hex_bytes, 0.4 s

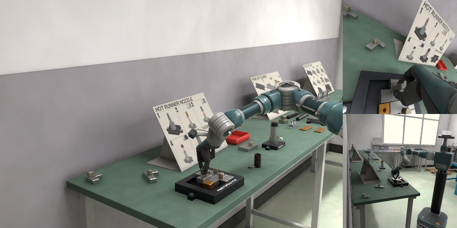R 117 541 1340, -1 100 -4, -35 3 94, 5, tips 15 32 124, 16 60 126, 6 45 62, -10 43 56, -22 41 51. Base. Camera 610, 0 23 97, 100 1 0

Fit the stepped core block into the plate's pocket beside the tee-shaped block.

7F780087F800800800FFF800800800800800800800800800800800800800800800800800800
